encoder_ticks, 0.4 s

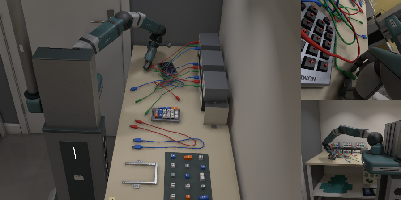R joints 35 71 54 94 159, 491 -301 -3, 6 22 -97, -95 31 1, 12, tips 17 27 106, 18 66 107, 6 44 74. Torso joints 665. Base. Camera -1397 -424 1184, 80 4 -60, 6 -100 0
2443,2853,2665,3121,3858,12,17,27,106,18,66,107,6,44,74,665,0,0,2048

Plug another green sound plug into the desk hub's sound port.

2443,2856,2663,3121,3858,4,17,32,106,19,59,108,7,44,74,665,0,0,2048
